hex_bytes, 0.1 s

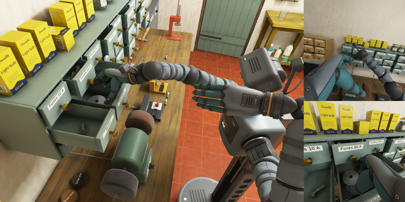R -173 500 551, -58 78 -26, -62 -21 75, 48, tips 15 3 124, 15 90 126, 6 43 73, -10 40 62, -22 39 58. L 192 389 447, -37 57 73, 92 33 21, 96, tips 15 12 123, 21 -106 124, 4 -106 125, -13 -107 122, -28 -104 102. Camera 1868, 2 70 72, 100 -3 0

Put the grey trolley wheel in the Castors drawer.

8067F27BC83682D80A7ED8008008008008008007FB7FF80C800800810800800800800800800800800800000800800800800800800800800800800800800800800800
